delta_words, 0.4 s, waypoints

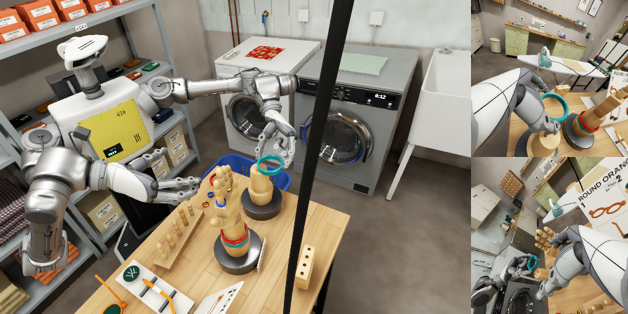R -179 403 461, 64 28 71, 64 32 -70, 104, tips 9 -10 133, 25 112 135, 7 113 135, -11 113 131. L 39 517 578, -43 63 -64, -84 -3 54, 44, tips 12 -10 134, 17 -92 135, 7 -48 68, -11 -47 60. Base. Camera 728, -8 65 76, 99 12 0

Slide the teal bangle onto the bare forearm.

R right 0 tipaway 0 L left 33 down 7 away 28 cw 2 tipleft 1 close 15t501476498i502523498m500500500r500500500
